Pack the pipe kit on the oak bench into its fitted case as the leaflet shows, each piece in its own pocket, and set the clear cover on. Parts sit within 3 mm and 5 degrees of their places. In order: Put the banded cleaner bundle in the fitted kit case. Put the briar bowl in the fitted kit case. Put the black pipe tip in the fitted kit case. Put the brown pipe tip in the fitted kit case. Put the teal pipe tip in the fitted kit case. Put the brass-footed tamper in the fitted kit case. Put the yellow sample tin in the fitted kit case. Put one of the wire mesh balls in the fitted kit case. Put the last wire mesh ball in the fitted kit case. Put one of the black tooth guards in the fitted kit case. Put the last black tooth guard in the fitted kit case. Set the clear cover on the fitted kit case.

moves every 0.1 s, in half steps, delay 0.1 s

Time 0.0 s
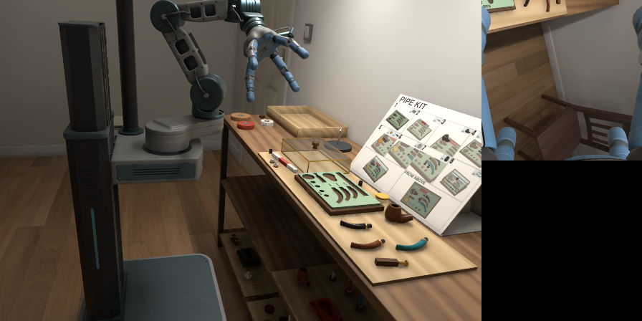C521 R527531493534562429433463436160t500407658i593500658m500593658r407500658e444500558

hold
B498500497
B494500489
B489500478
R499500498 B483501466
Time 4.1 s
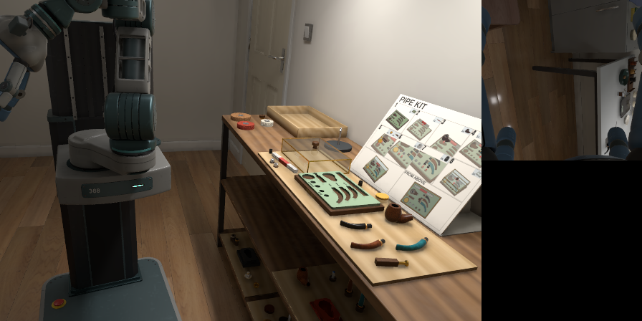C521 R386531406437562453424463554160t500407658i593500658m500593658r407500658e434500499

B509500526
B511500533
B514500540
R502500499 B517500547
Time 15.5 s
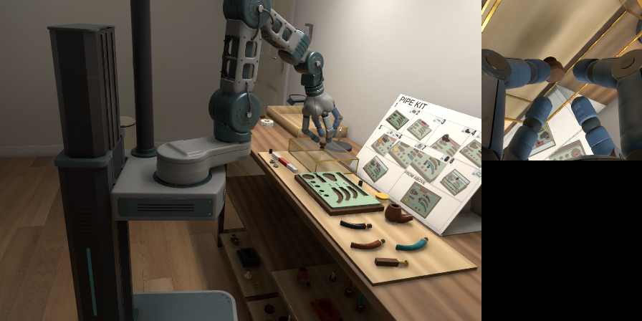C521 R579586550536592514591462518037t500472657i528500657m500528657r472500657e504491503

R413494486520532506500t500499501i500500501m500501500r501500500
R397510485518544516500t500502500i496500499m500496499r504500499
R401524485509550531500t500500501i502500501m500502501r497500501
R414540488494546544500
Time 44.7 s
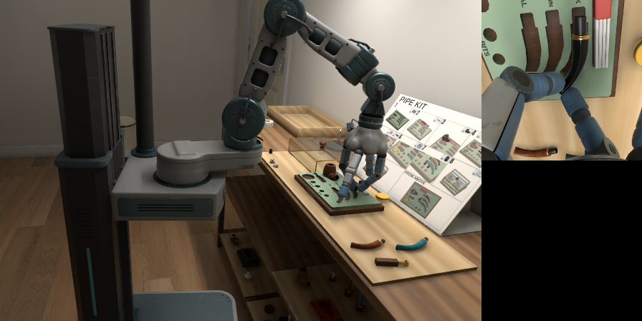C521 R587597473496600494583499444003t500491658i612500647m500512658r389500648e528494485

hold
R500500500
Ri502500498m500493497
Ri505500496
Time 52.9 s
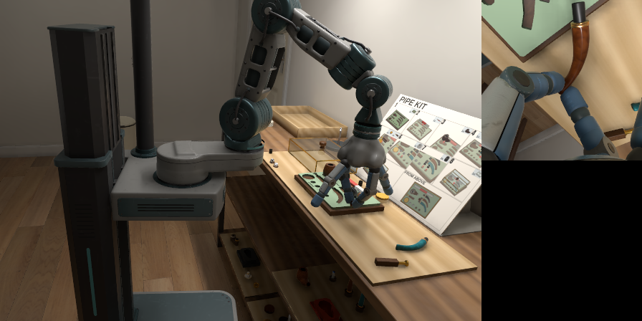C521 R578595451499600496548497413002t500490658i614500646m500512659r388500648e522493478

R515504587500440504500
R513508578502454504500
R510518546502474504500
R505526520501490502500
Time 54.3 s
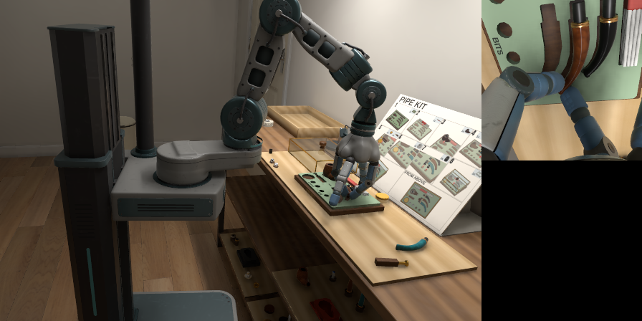C521 R581600469497600495582500442002t500490658i614500646m500512659r388500648e526494485

R500508500
R500508500
hold
hold
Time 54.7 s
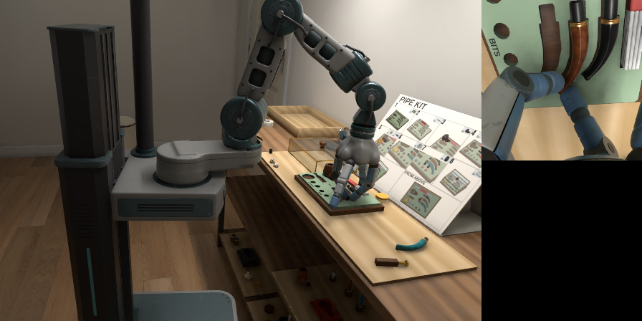C521 R581601469497600495582500442002t500490658i614500646m500511658r388500648e527494484

Rt500502499m500496499
Rt500499500m500499500
Rt500498500m500502500
Rt500496500m500505500
Rt500491500i503500498m500509500r497500498
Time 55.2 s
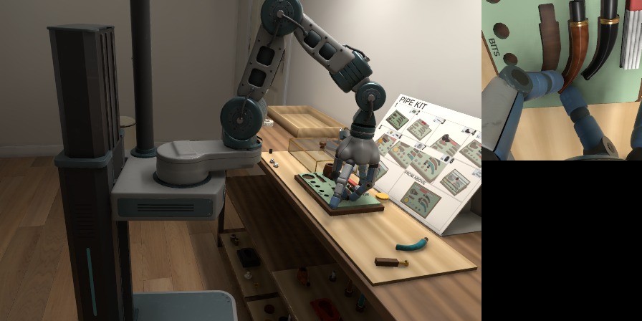C521 R581601469497600495582499442003t500489658i614500646m500511658r388500648e527494484

Rt500491500i506500495m500510500r492500494
Rt500491500i507500494m500509500r491500494
Rt500498500i506500495m500508501r492500494
Rt500502500i504500496r495500496
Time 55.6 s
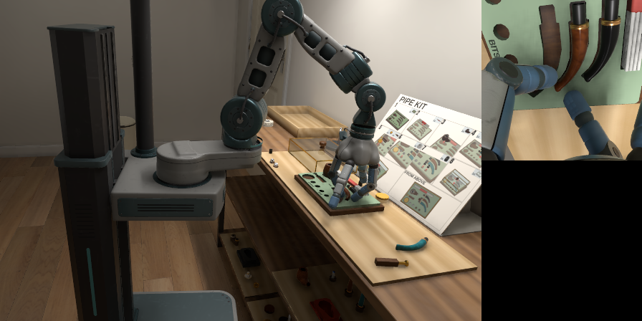C521 R581602469497600495582500442018t500480658i619500643m500517656r382500643e527494484

Ri503500497r497500497
R500496500
R500490500
R496482500m500499501r499500499
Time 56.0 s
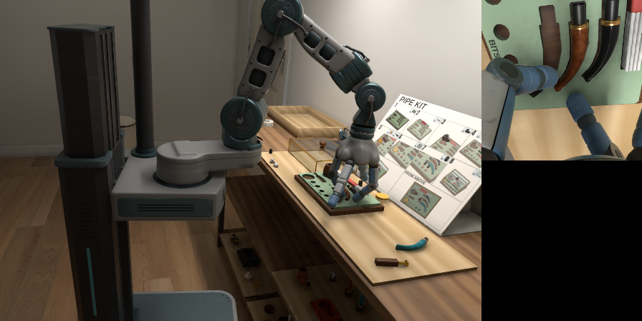C521 R581602469497600495582500442021t500482658i623500639m500521657r377500639e527494484

R488476499m500496500
R488480497
hold
hold
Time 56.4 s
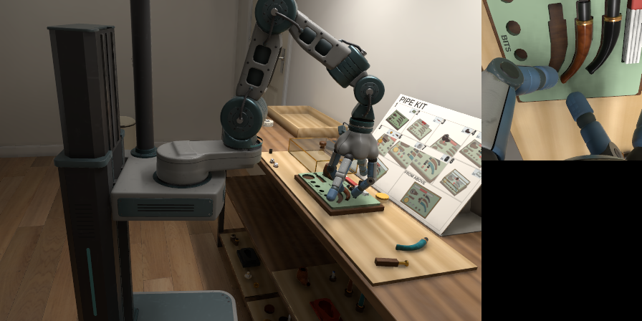C521 R579597469497600495582500442019t500482658i624500638m500519658r376500638e523493485

hold
R502480490499504498500
R507464477499510494500
R516472447499528478500
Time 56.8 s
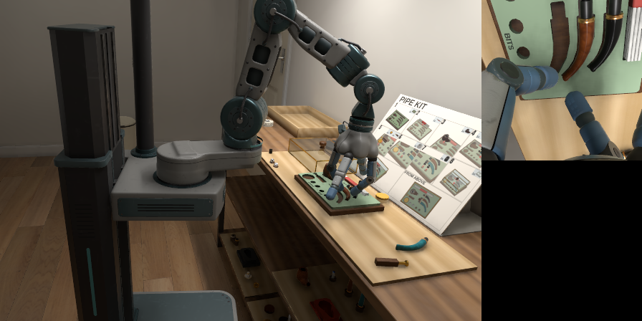C521 R580596468497600495581499441018t500482658i624500638m500518657r376500638e522493485

R526492421499546463500
R526500412501556449500
R524500417506558445500
R526498416513564466500
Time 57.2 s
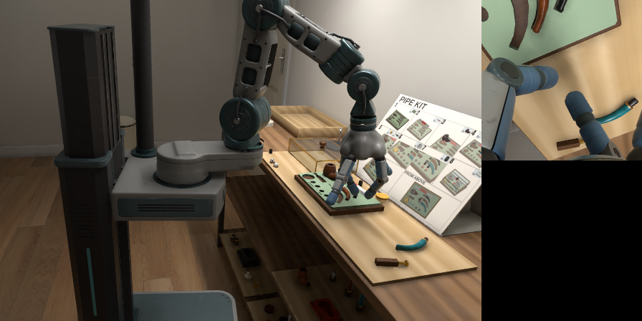C521 R585593453519598492558482421017t500482658i624500638m500518657r376500638e515491482

R533500411523568497500
R536504409526566524500
R535510416523560538500
R529526428517548534500
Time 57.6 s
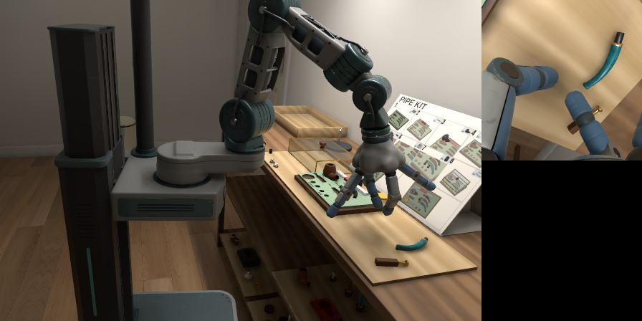C521 R591592435522597494513491401017t500482658i624500638m500518657r376500638e524493472

R524542441511536519500
R512542464505522506500
R506534484501512502500
R503518497
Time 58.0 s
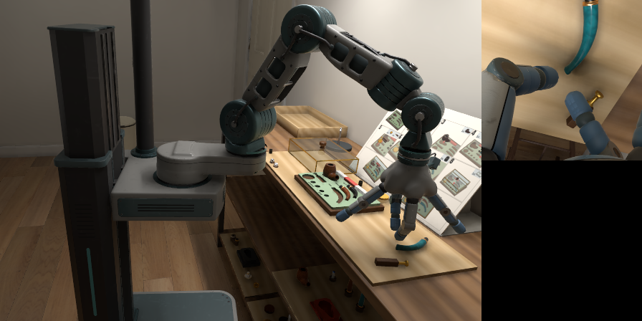C521 R596600422504600500485501401018t500482658i624500638m500518657r376500638e540501457

R502506499
hold
hold
R506512499
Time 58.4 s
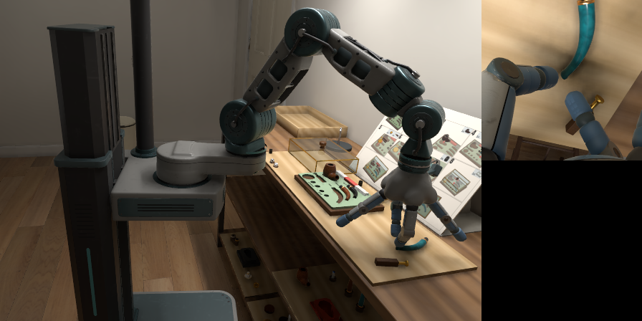C521 R596602422504600500483500401018t500482658i624500638m500518657r376500638e541502457

R513524499
R512528497
R505522498
hold
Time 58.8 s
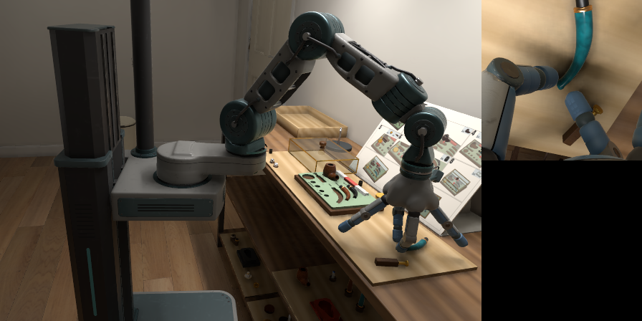C521 R598606422503600500483500401018t500482658i624500638m500518657r376500638e543504455

R501504502
Rt500505500m500495500
hold
Rt500506500m500495500
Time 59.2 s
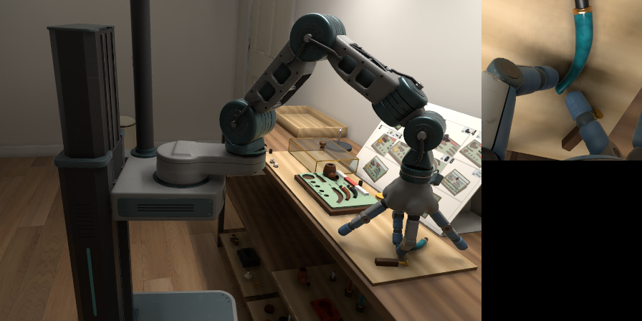C521 R598607422504600500483500401016t500483658i624500638m500518658r376500638e544504455

Rt500506500m500495500
Rt500506499m500495500
Rt500507499m500495500
Rt500504498m500497498
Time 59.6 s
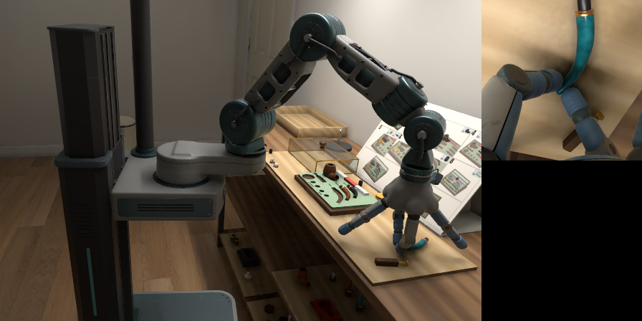C521 R598607422504600500484500401005t500488658i624500638m500512658r376500638e544504455

Rt500504497i498500502m500495496r503500502
Ri496500504r504500504
Ri495500504m500495497r506500505
Ri496500504r507500505
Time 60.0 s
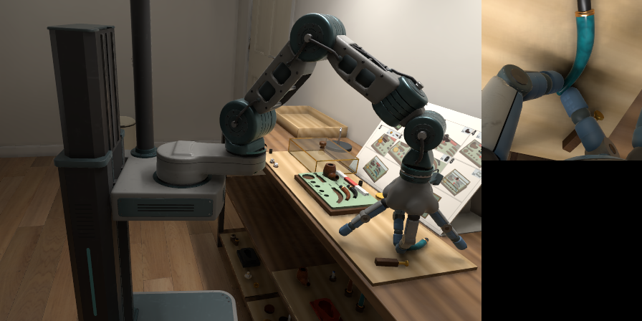C521 R598607422504600500483500401004t500489658i622500640m500512657r378500640e544504455

Ri496500503r505500504
Ri495500504r506500504
hold
R499498498
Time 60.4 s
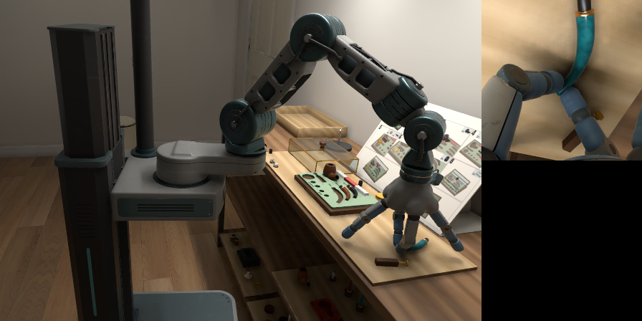C521 R598607422504600500483500401004t500489657i617500644m500512657r385500646e544504455

R499492498
R498476501
R495458509500494500500
R482446534498476501500
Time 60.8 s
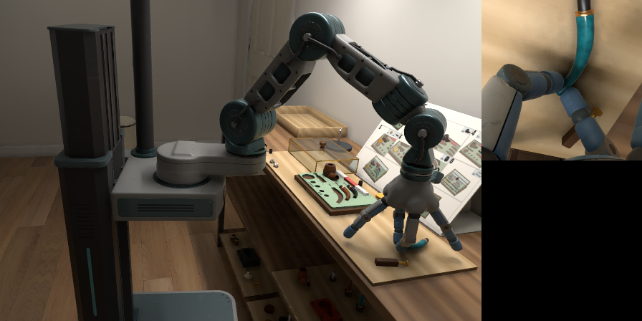C521 R598605422504600500483500401003t500489657i614500646m500512657r388500648e543504455

R468446560497458503500
R457464580498444505500
R453486587498434505500
R454498584499428507500
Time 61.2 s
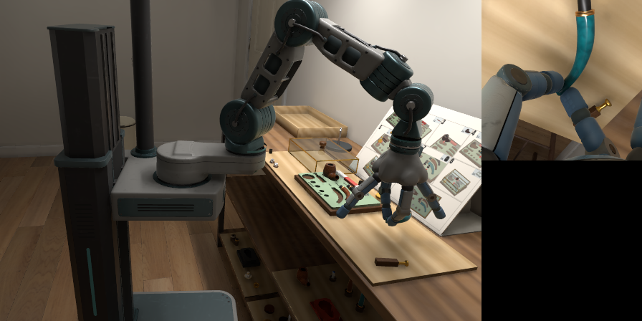C521 R592595433503600499511498401003t500489657i614500646m500512657r388500648e534497465

R454500584499428507500
R453502587499430507500
R451502587501434506500
R456502579501448506500
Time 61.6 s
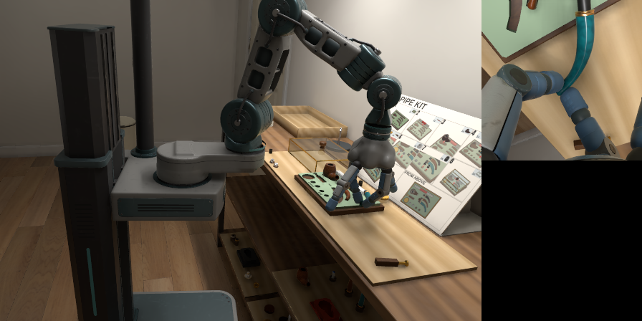C521 R582595451500600498559498420003t500489657i614500646m500512657r388500648e525493476

R465508564500462504500
R480520539502478504500
R492526517
R499518503
